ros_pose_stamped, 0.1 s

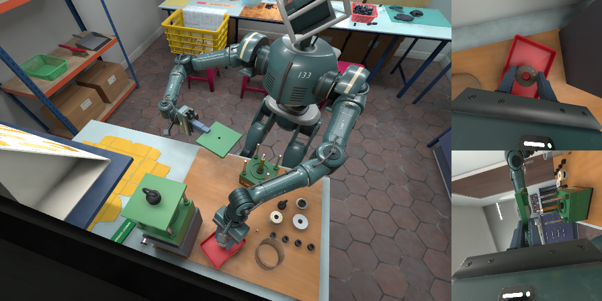R 477 -121 248, -4 100 -1, 0 -1 -100, 9. L 706 133 69, 40 -2 -92, -8 -100 -1, 42. Base. Camera 823 243 816, -46 -37 -81, -61 79 -1
right_pose: {position: {x: 0.4775, y: -0.1209, z: 0.2480}, orientation: {x: -0.709, y: -0.014, z: 0.013, w: 0.705}}
right_gripper: {position: 0.0092}
left_pose: {position: {x: 0.7060, y: 0.1334, z: 0.0688}, orientation: {x: 0.978, y: -0.040, z: 0.203, w: 0.001}}
left_gripper: {position: 0.0423}
base: {forward: 0.0000, left: 0.0000, turn_left: 0.000}

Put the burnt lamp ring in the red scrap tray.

right_pose: {position: {x: 0.4774, y: -0.1208, z: 0.2483}, orientation: {x: -0.708, y: -0.014, z: 0.013, w: 0.706}}
right_gripper: {position: 0.0000}
left_pose: {position: {x: 0.7060, y: 0.1332, z: 0.0680}, orientation: {x: 0.978, y: -0.036, z: 0.205, w: 0.002}}
left_gripper: {position: 0.0338}
base: {forward: -0.0001, left: 0.0001, turn_left: 0.000}
